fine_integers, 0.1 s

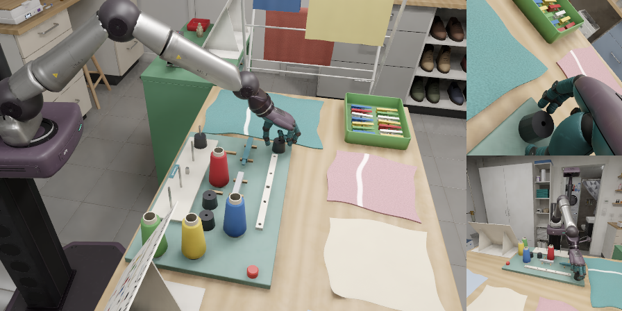R 757 101 933, 0 0 -100, 99 14 0, 52, tips 15 14 124, 24 80 125, 6 80 126, -10 40 66, -22 39 59. Base. Camera 621 -857 1637, 0 78 -62, 100 1 1
75653,10109,93327,-20573,-23678,-4,5156,1521,1358,12424,2375,8012,12546,633,8016,12552,-954,4039,6580,-2155,3943,5919,0,0,0

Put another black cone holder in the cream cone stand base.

75643,10117,92601,-20581,-23681,-21,5144,1532,1316,12428,2370,8041,12490,628,8039,12548,-956,4043,6561,-2141,3942,5923,1,-12,0
